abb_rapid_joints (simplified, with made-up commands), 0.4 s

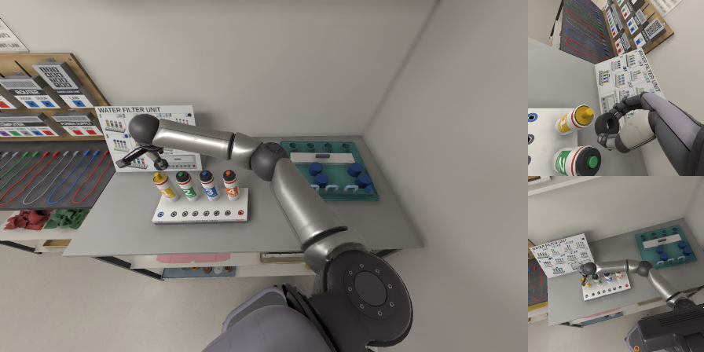R joints 87 13 103 68 -122 -73 42, 633 54 245, 0 0 -100, 97 23 0, 34, tips 13 15 104, 20 61 105, 5 63 106, -8 36 47. Torso joints 768. Base. Head -31 52. Camera 116 -39 674, 53 -32 -78, -51 -86 0
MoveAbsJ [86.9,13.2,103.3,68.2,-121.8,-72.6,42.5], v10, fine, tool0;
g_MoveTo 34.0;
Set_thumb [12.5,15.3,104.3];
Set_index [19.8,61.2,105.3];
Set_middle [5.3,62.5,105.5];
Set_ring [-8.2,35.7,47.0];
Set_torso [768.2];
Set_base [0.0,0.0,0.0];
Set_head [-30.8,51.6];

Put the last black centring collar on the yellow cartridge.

MoveAbsJ [85.5,6.1,102.2,58.5,-122.1,-67.5,38.6], v150, fine, tool0;
g_MoveTo 19.0;
Set_thumb [13.4,26.0,102.4];
Set_index [19.1,56.3,104.4];
Set_middle [5.3,56.7,104.2];
Set_ring [-8.2,35.0,47.4];
Set_torso [767.1];
